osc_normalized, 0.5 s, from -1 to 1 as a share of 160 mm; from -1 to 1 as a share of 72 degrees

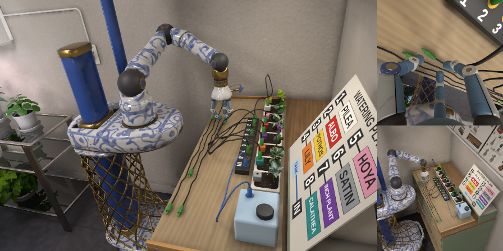R 390 163 66, 1 -4 -100, 0 -100 4, 35, tips 0 -45 146, 14 8 147, -14 7 147. Base. Camera 622 -910 661, -31 81 -50, 95 29 -11

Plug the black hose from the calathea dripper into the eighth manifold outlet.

[-0.012, 0.031, -0.093, -0.003, -0.007, -0.088, 0.51, 0.000, 0.000, 0.000, 0.000, 0.000, 0.000, 0.000, 0.000, 0.000, 0.000, 0.000, 0.000]
